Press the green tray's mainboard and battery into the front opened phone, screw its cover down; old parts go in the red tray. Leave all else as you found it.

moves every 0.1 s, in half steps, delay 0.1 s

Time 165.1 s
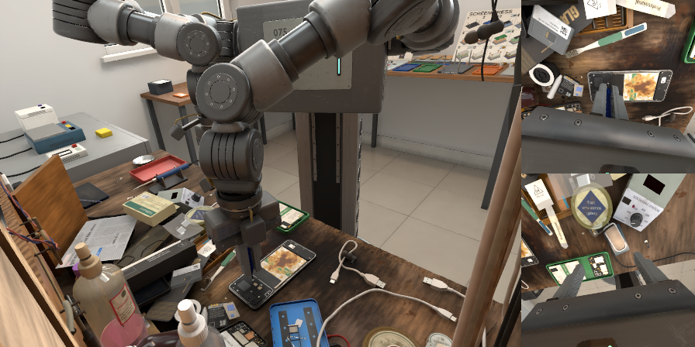C528 R471586409500600500432500573088e416492418 L485598348499600500587501550008e540499362

L500504500500442500500
L500504500500410500500
L500504500500392500500
L500504500501386501500
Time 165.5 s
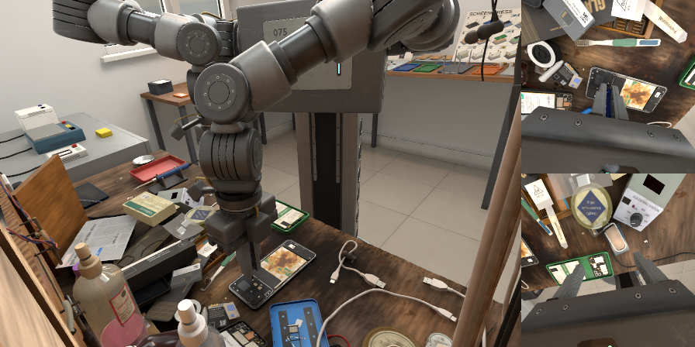C528 R471586409500600500432500573088e416492418 L485598348500600500561501579008e541502361

L500504500500386500500
L500504500500388500500
L500504500500388500500e500518497
L500504500500388500500e501506499
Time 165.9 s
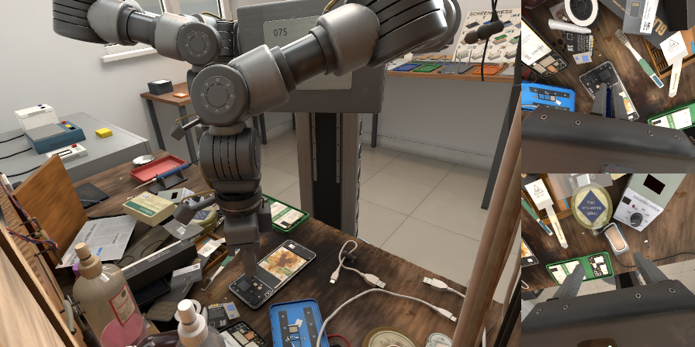C528 R471586409500600500432500573088e416492418 L485598348500600500477500597008e542508359

L500504500500388500500e501506499
L500504500500388500500e500500500
L500504500500388500500
L500504500500396500500e494502503
